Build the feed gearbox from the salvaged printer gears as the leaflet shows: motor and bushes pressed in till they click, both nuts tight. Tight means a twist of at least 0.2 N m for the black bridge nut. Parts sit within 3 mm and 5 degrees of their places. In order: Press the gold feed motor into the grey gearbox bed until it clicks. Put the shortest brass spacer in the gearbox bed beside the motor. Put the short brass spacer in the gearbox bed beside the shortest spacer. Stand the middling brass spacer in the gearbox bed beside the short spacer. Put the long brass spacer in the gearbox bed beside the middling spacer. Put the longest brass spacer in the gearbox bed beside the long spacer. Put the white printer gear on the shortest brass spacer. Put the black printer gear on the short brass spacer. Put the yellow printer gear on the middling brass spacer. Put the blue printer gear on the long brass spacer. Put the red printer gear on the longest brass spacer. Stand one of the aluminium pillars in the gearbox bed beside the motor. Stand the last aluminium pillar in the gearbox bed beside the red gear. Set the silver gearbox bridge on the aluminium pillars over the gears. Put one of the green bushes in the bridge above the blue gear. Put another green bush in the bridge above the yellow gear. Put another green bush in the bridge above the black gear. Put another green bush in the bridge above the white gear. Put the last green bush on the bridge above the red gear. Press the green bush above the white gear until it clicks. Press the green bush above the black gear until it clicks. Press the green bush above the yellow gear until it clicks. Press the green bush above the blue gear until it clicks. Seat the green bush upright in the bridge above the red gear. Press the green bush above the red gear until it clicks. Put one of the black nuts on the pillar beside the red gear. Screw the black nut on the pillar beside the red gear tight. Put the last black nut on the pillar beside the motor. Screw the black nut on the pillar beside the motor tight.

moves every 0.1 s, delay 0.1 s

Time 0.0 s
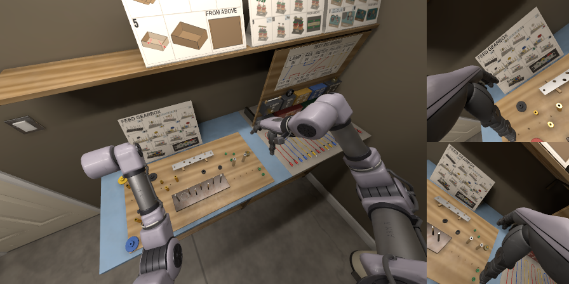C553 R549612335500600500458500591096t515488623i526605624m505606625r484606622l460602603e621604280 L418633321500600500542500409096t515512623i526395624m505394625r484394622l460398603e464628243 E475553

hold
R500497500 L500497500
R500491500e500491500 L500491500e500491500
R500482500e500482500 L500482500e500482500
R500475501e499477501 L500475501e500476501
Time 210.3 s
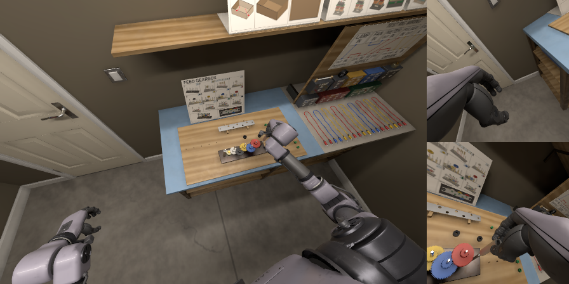C562 R574667353502600507526493596008t514534624i521558625m505558625r488542556l472539551e610637258 L380666247500600500549500413044t515482624i523424626m505424625r487424622l466423609e423638153 E471562

Rt504520493r500501500l500501500
hold
R500501500
R500503500
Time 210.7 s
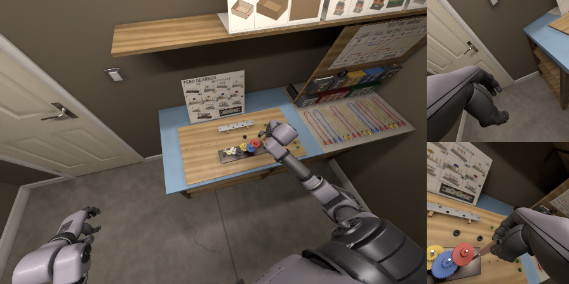C562 R574667353502600506526493596008t515534624i521558625m505558625r488543556l472540551e611637258 L380666247500600500549500413044t515482624i523424626m505424625r487424622l466423609e423638153 E471562

R500505500
R500506500
R500505500
R500503500
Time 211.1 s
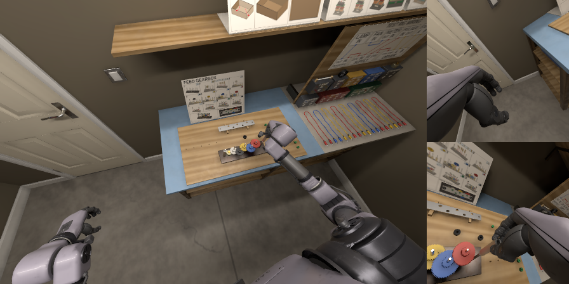C562 R574669353502600506526493596008t515534624i521558625m505558625r488543556l472540551e610638257 L380666247500600500549500413044t515482624i523424626m505424625r487424622l466423609e423638153 E471562

hold
hold
hold
R500504500
R500508500
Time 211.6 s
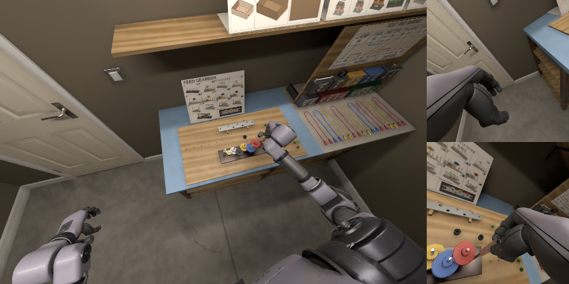C562 R574670353502600506526493596008t515534624i521558625m505558625r488543556l472540551e609638257 L380666247500600500549500413044t515482624i523424626m505424625r487424622l466423609e423638153 E471562

R500510500
R500509500
hold
hold
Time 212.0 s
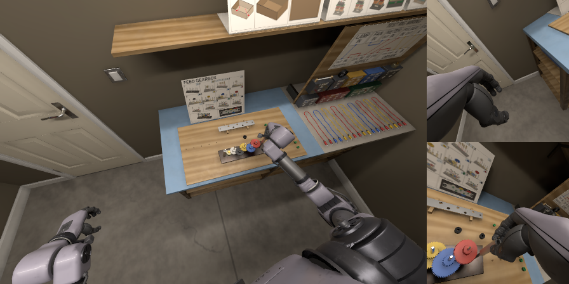C562 R574674353502600506526493596008t515534624i521558625m505558625r488543556l472540551e608639256 L380666247500600500549500413044t515482624i523424626m505424625r487424622l466423609e423638153 E471562

hold
R500509500
R500518500
R500523500
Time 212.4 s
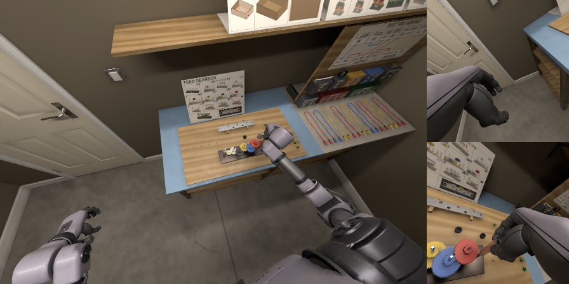C562 R574676353502600506526493596008t515534624i521558625m505558625r488543556l472540551e607640255 L380666247500600500549500413044t515482624i523424626m505424625r487424622l466423609e423638153 E471562

R500521501
R500521500
R500522500
R500522500
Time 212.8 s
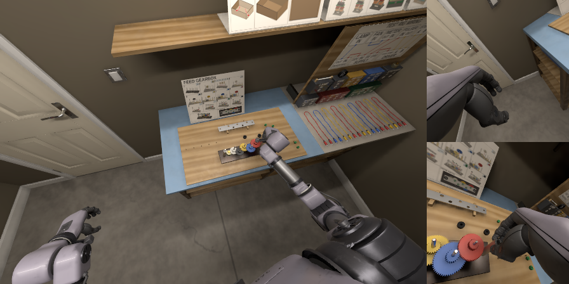C562 R574685353502600506526493596008t515534624i521558625m505558625r488543556l472540551e602643253 L380666247500600500549500413044t515482624i523424626m505424625r487424622l466423609e423638153 E471562

R500520500
R500515500
R500508500
hold
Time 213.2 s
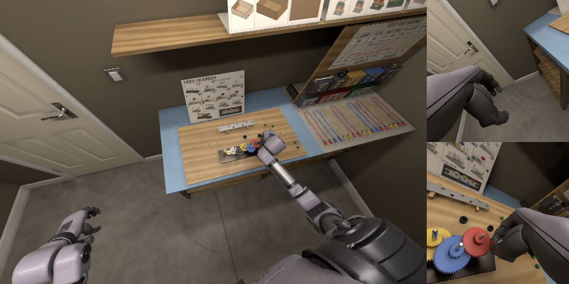C562 R574692353502600506526493596008t515534624i521558625m505558625r488543556l472540551e599645251 L380666247500600500549500413044t515482624i523424626m505424625r487424622l466423609e423638153 E471562

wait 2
R500501500t501510497i500494498m500496498
Rt499500500i500499500m500499500
Rt500499500i500501500m500501500
R500500500
R500499500t501500500i500501500m500501500
R500496500t500499500i500501500m500501500
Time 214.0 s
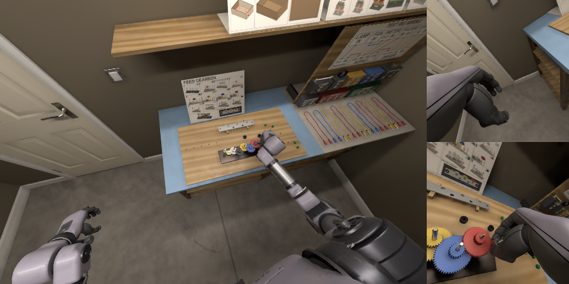C562 R574693353502600506526493596012t515532625i522559626m505559625r488543556l472540551e598646251 L380666247500600500549500413044t515482624i523424626m505424625r487424622l466423609e423638153 E471562

R500487500t500496500i501505500m500505500
R499478501500499500500t500491499i501510499m500510499r500498504l500498504
R492470508500496500500t500489500i501512500m500512500r500499505l501497505
R484468515499492500500t500489500i501512500m500512501r500499505l501498506
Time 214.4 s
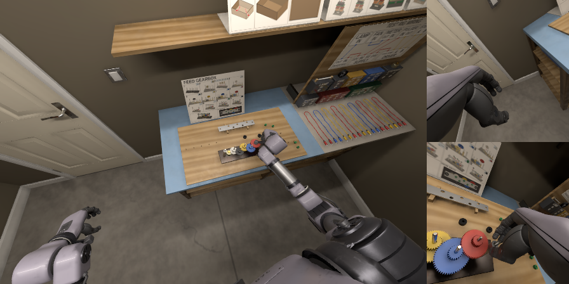C562 R574688353502600507526493596020t515528624i522564625m505564625r488543557l472540552e601644251 L380666247500600500549500413044t515482624i523424626m505424625r487424622l466423609e423638153 E471562

R475475522499488500500t500489500i501511500m500511501r500499505l500499505
R471487526499485500500t500489500i501511500m500511500r500499505
R468500527498484500500t500489500i501511500m500511500r500499504
R468509528498484500500t500491500i501509500m500510500l500500501
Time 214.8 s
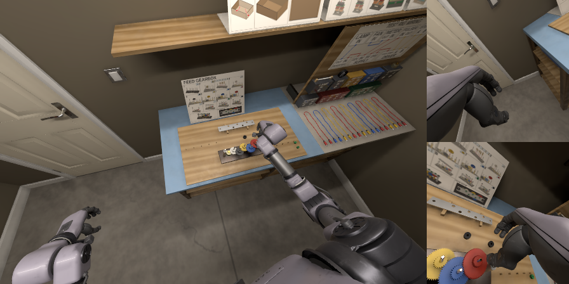C562 R565678361501600506510494599049t515515624i523579625m505579625r489541564l473538559e595644260 L380666247500600500549500413044t515482624i523424626m505424625r487424622l466423609e423638153 E471562

R470520525499485500500t500494500m500506500r500499501
R474528523500487501500
R476535521500488501500i500501500
R478535519500489500500
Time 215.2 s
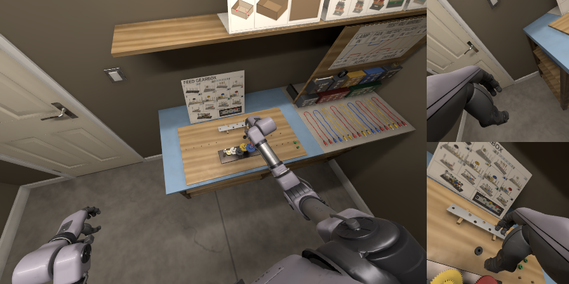C562 R552685372500600503489497599067t515506624i524587625m505588625r489540566l473538559e581646269 L380666247499600500549500413044t515482624i523424626m505424625r487424622l466423609e423638153 E471562

R482531515500491500500
R487522510500494500500
R494512505500497500500
hold
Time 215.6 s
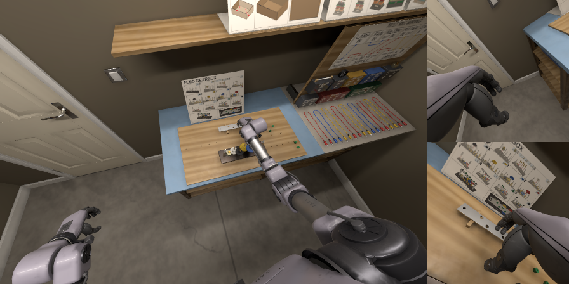C562 R545697379500600502476498597067t515505624i524588625m505588625r489540566l473538559e571645275 L380666247500600500549500413044t515482624i523424626m505424625r487424622l466423609e423638153 E471562

R501501500
hold
B501500500
B509498500
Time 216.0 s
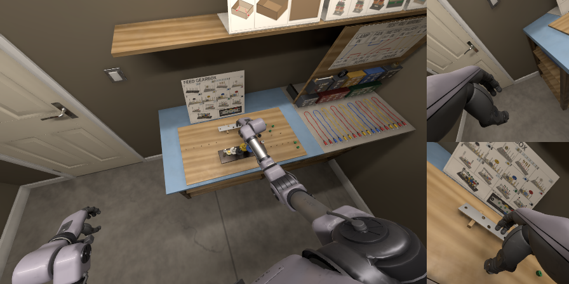C562 R544699379499600502475498597067t515505624i524588625m505588625r489540566l473538559e570645276 L380666247500600500549500413044t515482624i523424626m505424625r487424622l466423609e423638153 E471562

B524494500
B537491500
B541490500
B532492500
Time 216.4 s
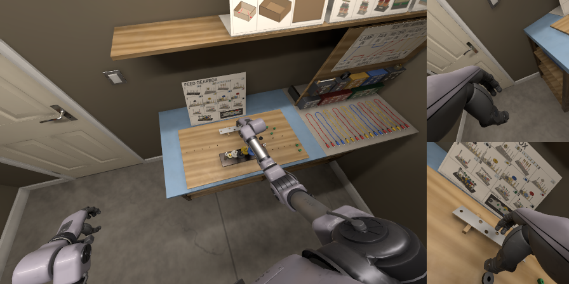C562 R545698379499600503476497597067t515505624i524588625m505588625r489540566l473538559e570644276 L380666250500600500548500412044t515482624i523424626m505424625r487424622l466423609e421637155 E471562

B517495500
hold
hold
hold
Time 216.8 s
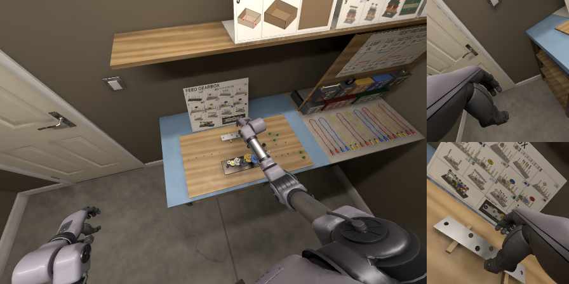C561 R547697381499600502475498597067t515505624i524588625m505588625r489540566l473538559e572643278 L382665250500600500549500413044t515482624i523424626m505424625r487424622l466423609e425636156 E471562

hold
hold
R500510501t500502500i500498500m500499500
R500520501t500505500i499495500m500495500
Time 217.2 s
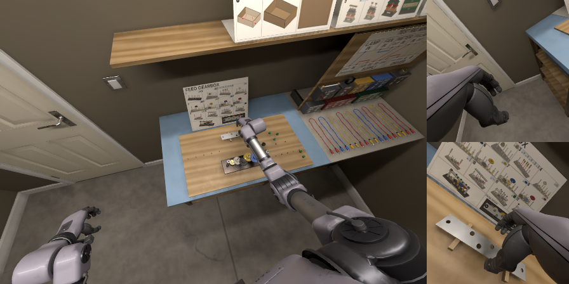C561 R547697381499600502475498597067t515505624i524588625m505588625r489540566l473538559e572643278 L382665250500600500549500413044t515482624i523424626m505424625r487424622l466423609e425636156 E471562

R500523501t500505500
R500518501t500505500i499495500m500495500
R501513501t500504500i500495500m500495500
R500509500t500504500i500495500m500495500
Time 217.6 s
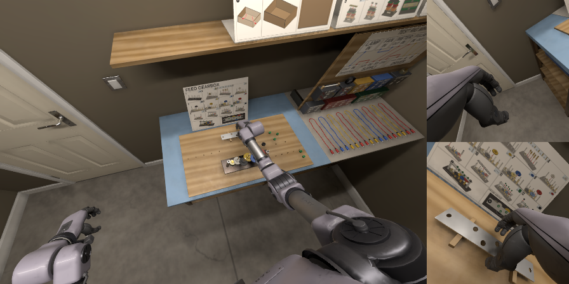C561 R547705382499600502475498597058t515510624i524583625m505583625r489540566l473538559e570642280 L382664251500600500549500413044t515482624i523424626m505424625r487424622l466423609e425636156 E471562

R500505500t500504500i500495500m500495500
Rt500504500i500495500m500495500
Rt500504500i500495500m500495500
Rt500504500i500495500m500495500
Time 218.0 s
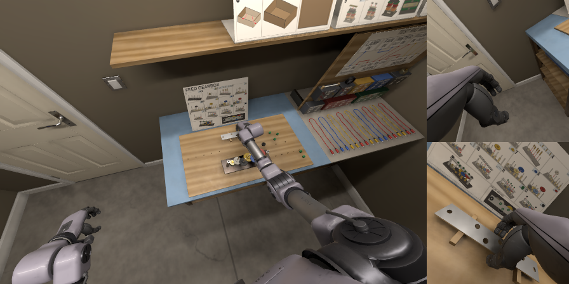C561 R547707382499600502475498597047t515515624i523577625m505577625r489540566l473538559e569642280 L382665250500600500549500413044t515482624i523424626m505424625r487424622l466423609e425636156 E471562

Rt500504500i500495500m500495500
Rt500504500i500495500m500495500
Rt500504500i500495500m500495500
Rt500502500i500499500m500499500
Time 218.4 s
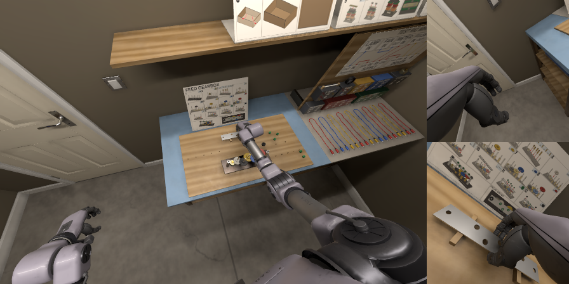C561 R547707382499600502475498597038t515518624i523571625m505572625r489540566l473538559e569642280 L382665251500600500549500413044t515482624i523424626m505424625r487424622l466423609e425636156 E471562

R500499500t501509499i500497499m500497499r500500499l500500499
R500488499t501515497i500494498m500495497r500500497l500500497
R500476496t501517496i499493498m500493497
R502468483t501517496i499491498m500491497r500500497
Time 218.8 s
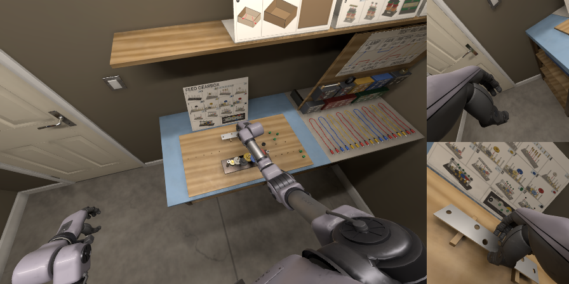C561 R547704382499600502475497597035t515520624i523571625m505571625r489540564l473538558e569642279 L382664250500600500549500413044t515482624i523424626m505424625r487424622l466423609e425636156 E471562

R503468468t501516497r500500497l500500498
R504470458l500500498
R503471456r500500497l500500498
R503471454m500492498r500501497l500500498
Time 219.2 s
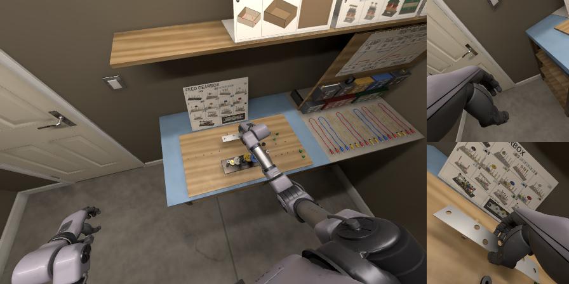C561 R548691369500600503475497597035t515520624i523570625m505570625r489540561l473538555e579646269 L382664251500600500549500413044t515482624i523424626m505424625r487424622l466423609e425636156 E471562

R504473454
R504474452r500501498l500501498
R504478453
R503487460r500501498l500501498
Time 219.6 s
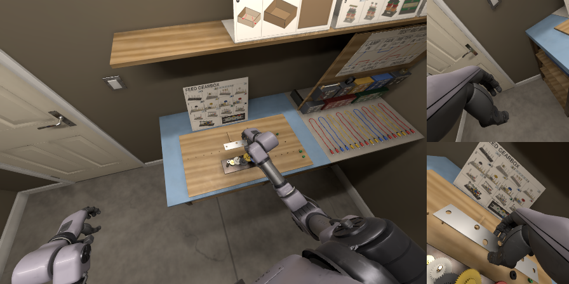C561 R549680349500600503475497597035t515520624i523570625m505570625r488541558l473538553e589648254 L382665250500600500549500413044t515482624i523424626m505424625r487424622l466423609e425636156 E471562

R502494469
R501499483
Rr500501499l500501499
hold
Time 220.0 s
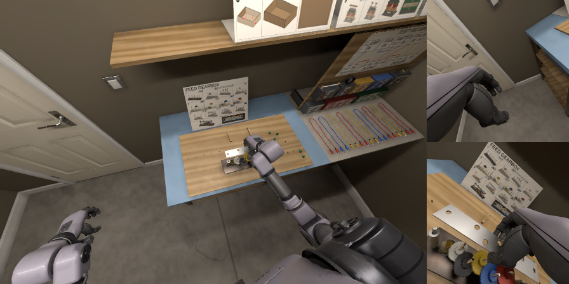C561 R550678338499600503475497597035t515520624i523570625m505570625r488542556l473539551e594648243 L382664250500600500549500413044t515482624i523424626m505424625r487424622l466423609e425636156 E471562

hold
hold
hold
R501503494
R503506487
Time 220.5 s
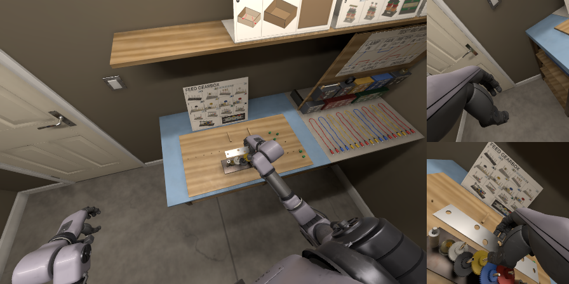C561 R550678338499600502475497597035t515520624i523570625m505570625r488543556l472540551e594648243 L382664251500600500549500413044t515482624i523424626m505424625r487424622l466423609e425636156 E471562

R505509483499499499500
R505508485
R502505491
R500504496
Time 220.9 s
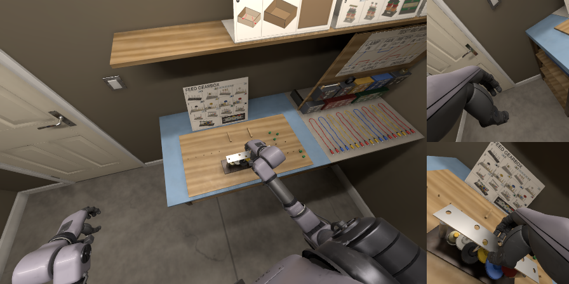C561 R552681332500600502474498597035t515520624i523570625m505570625r488543556l472540551e596647238 L382665251500600500549500413044t515482624i523424626m505424625r487424622l466423609e425636156 E471562

hold
hold
hold
R500500500500501500500
R500500499
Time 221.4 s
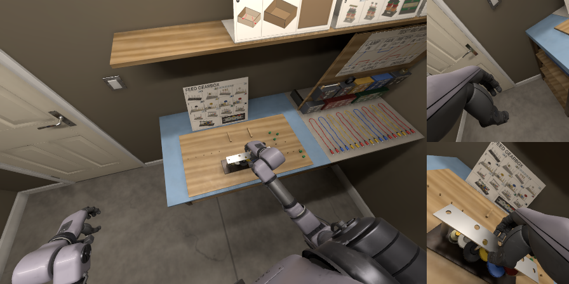C561 R552682332500600502474498597035t515520624i523570625m505570625r488543556l472540551e596647236 L382664250500600500549500413044t515482624i523424626m505424625r487424622l466423609e425636156 E471562

R500500499500501500500
hold
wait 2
R500499501
Rt502517497l500501500
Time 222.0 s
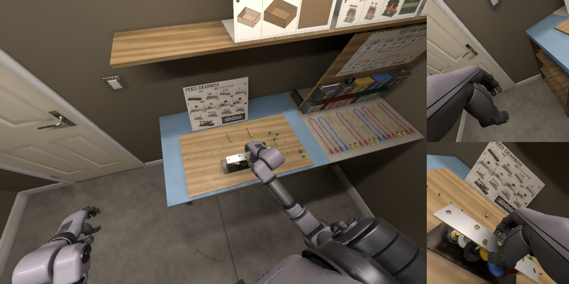C561 R552682332500600502476498597035t515520624i523570625m505570625r488543556l472540551e595647236 L382665250500600500549500413044t515482624i523424626m505424625r487424622l466423609e425636156 E471562

hold
R500500500500499500500
hold
hold
